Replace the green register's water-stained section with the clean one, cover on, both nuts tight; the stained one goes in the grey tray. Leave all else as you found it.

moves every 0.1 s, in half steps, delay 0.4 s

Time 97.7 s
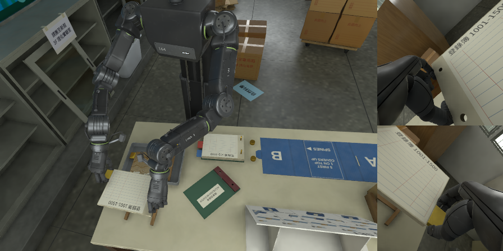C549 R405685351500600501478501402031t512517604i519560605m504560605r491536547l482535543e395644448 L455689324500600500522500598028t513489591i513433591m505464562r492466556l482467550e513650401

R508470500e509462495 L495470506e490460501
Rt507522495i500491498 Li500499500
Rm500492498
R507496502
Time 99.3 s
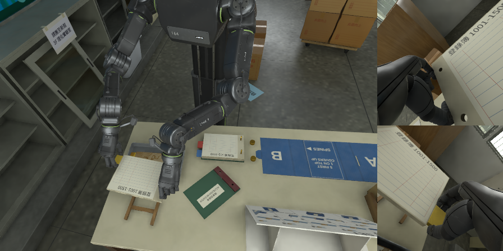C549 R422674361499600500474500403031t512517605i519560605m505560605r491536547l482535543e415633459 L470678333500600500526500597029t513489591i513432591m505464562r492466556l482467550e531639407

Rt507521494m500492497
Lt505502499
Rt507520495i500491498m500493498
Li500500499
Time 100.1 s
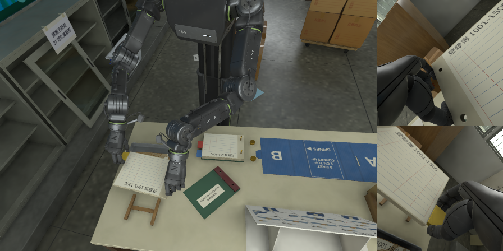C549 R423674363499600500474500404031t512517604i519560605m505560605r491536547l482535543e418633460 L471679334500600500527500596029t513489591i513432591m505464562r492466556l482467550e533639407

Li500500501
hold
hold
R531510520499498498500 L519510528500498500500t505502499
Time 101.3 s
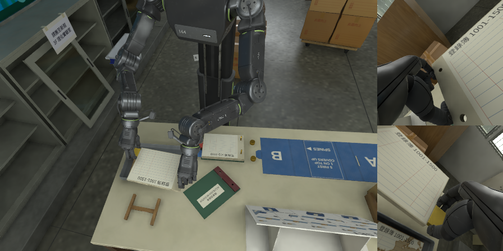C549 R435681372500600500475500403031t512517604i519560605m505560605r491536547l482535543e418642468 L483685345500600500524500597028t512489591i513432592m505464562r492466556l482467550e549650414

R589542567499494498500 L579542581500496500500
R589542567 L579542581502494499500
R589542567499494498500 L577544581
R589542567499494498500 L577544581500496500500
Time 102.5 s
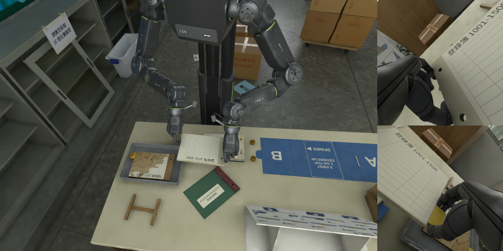C549 R474703404500600500483500401031t512516604i519560605m505560605r491536547l482535543e429661486 L524707381500600499517501599028t512489590i513432591m505464562r492466556l482467550e592653444

R589542565499494498500 L571542577499496498500
R572542551 L555542563
R553540536 L535542546
R531528520e518504503 L514530527500498500500
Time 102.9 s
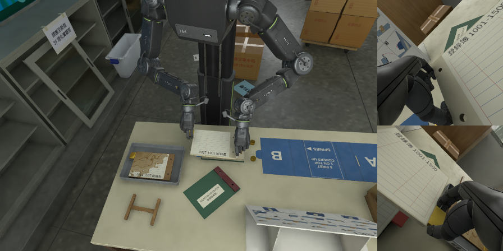C549 R487710415499600500485500401031t512516605i519560605m505560605r491536547l482535543e436665491 L538715393500600499514501599028t512489590i513432591m505464562r492467556l482467550e603647454

L503516516t507503499
R511504503
hold
hold
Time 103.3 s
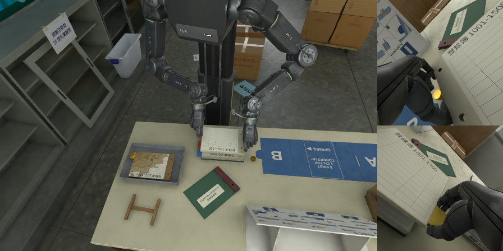C549 R495717422499600500487500401031t512516605i518560605m505560605r491536547l482535543e441667495 L546722400500600499513501599028t512489590i513432591m505464562r492467556l482467550e606645461

Li501501500
R509498502497498497500 L491496505
R506502500 L489496503499500496500
R504506501496498495500 L487498504
R506508500 L487502504e493508496
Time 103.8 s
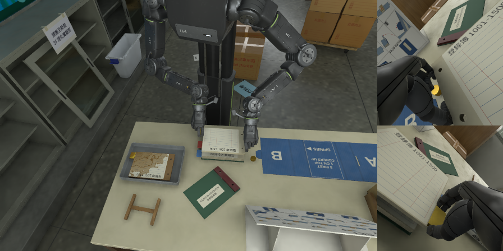C549 R496718422499600500487500401031t512516605i518560605m505560605r491536547l482535543e441667495 L547723401500600499512501599028t512489590i513432591m505464562r492467556l482467550e606645462

R506508500 L489506505
R509508502 L491508505i501502500
R509506502 L491508505
Lt508503499
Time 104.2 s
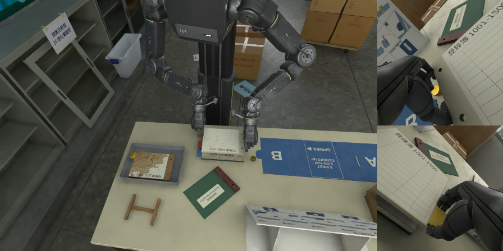C549 R495719422501600499487499401031t512516605i518560605m505560605r491536547l482535543e440667495 L547723401502600499512501599028t512489590i513432591m505464562r492467556l482467550e606646462

hold
hold
hold
R509500502 L490500507498500501500
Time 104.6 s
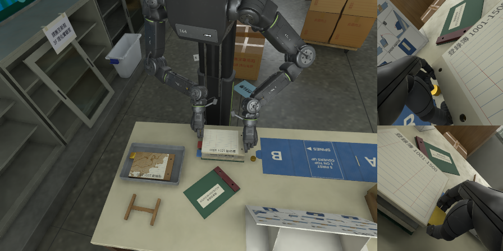C549 R495721422501600499487499401031t512516605i518560605m505560605r491536547l482535543e441667496 L547724401502600499512501599028t512489591i513432591m505464562r492467556l482467550e605646461

R509502502 L490502507
R509508502 L490508507
R508512500 L489512505
R508518500 L489518505i501501500
R509522502 L491524505
R509522502t506521495i501492498 L491524505
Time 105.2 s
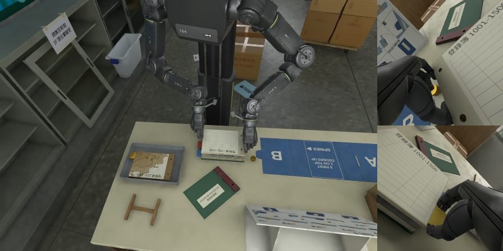C549 R495722422501600499487499401031t512516605i518560605m505560605r491536547l482535543e441667496 L546725401502600498513501599028t512489591i513433591m505464562r492467556l482467550e605647462

R509518502 L491518505
R509510502 L492512507t507502499
Rt506522494
L492502507
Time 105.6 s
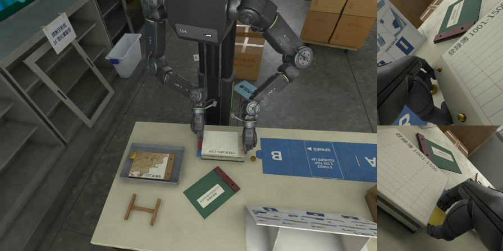C549 R495725422501600499487499401031t512516605i518560605m505560605r491536547l482535543e442667496 L546729401502600498513501599029t512489591i513433592m505464562r492467556l482467550e603649462

Rt506523494i501491498m500492497
Rt506525493i500490498m500491497
R510498499
R508498500t503513498i500495499m500495499 L493502504
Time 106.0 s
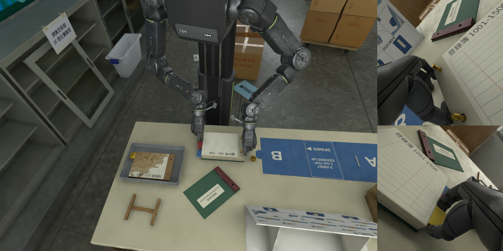C549 R495727422501600499487499401031t512516604i519560605m505560605r491536547l482535543e442667496 L546730401502600498513501599028t512489591i513432592m505464562r492467556l482467550e602649463

R504498501t501500500i501500500m500500501 L497502503
R501498502t501499500i501501500m500501500 L499502504i501501499
R497498503t501499500i501502500m500502500 L503502503
R495498504t501499500i501503500m500502500 L503502503
Rt500498500i500504500m500503500
Rt500495500i501508500m500507500r500500502l500500501 Li499499501
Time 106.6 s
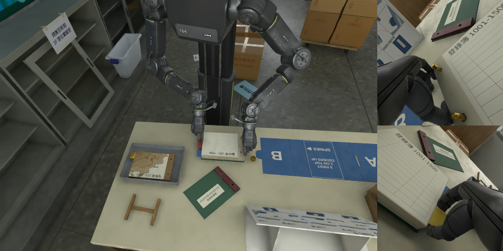C549 R495727422501600499487499401033t512514605i518560605m504561606r491536547l482535543e442667496 L547730401501600499513501599028t513489591i513433591m505464562r492467556l482467550e602649463

R499500502t500496500i502509500r500499503l501498503 Lt502502500
R499490502i502508500m501504500r500498506l501498504 L499488502
R498470501i502507500m501503500l500499502 L497466503t501502500
R497450503496500501500m501501500r500500503l500500501 L492444494500504500500t500502500
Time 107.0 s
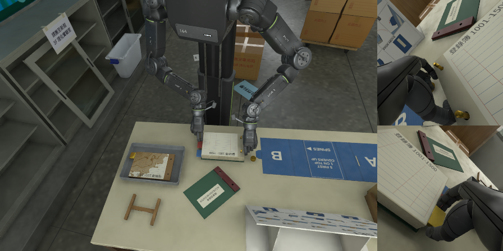C549 R495727422502600498488499401040t512512605i518564605m504565606r491536547l482535543e441667496 L547730401501600499513501599028t516489590i514433591m505464562r492467556l482467550e603649463

R492434509492498500500r500500502l500500501e473496506 L479434479500514500500
R484436517484496501500t500501500i500498500 L467444460500528500500t498499500
R474444525473492502500i500496500r500500502l500500501 L453464441500540500500t497498500
R468456533465490502500l500500501 L445482429500546500500
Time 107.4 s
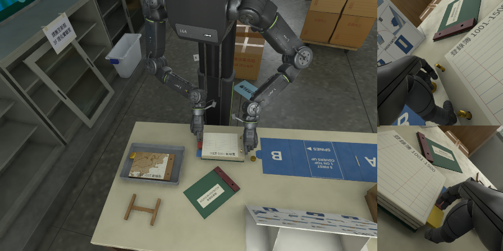C549 R495723422502600498487498401049t512509605i520572605m505569606r491534553l482533547e440667497 L547726400501600499513501599030t516491591i513432592m505464562r492467556l482467550e604647462

R463466536461488503500l500500501 L441492424502548499500
R464472538459488504500l501500501 L441494422502550501500
R464474538457488503500l501500501 L441494422501550502500
R464474538459488502500e450482561 L440494420501550502500
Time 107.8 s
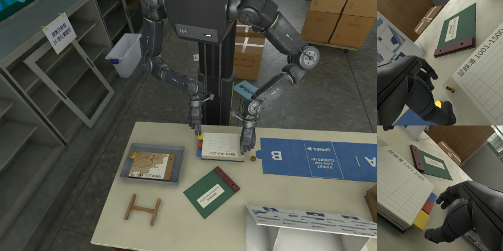C549 R491714425501599486491486401047t512510605i520569605m506569606r491534555l482533548e433667502 L540720392501600499532501595029t514490591i513432592m505464562r492467556l482467550e605644451

R464476538459488504500l500500501e452480556 L440494420501550502500
R472480532468490504500 L443506423501550502500
R483488520 L447526428501546502500
L460544443501534502500
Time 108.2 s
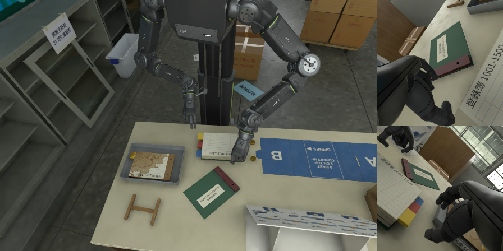C549 R485709430501593463498463407046t512510605i520569605m506569606r491534555l482533549e425665513 L531720379501600500557500582029t513489591i513432592m505464562r492467556l482467550e600642435

R497500505496498499500 L474556464498520501500
R499500504 L488548483
L497530497
hold
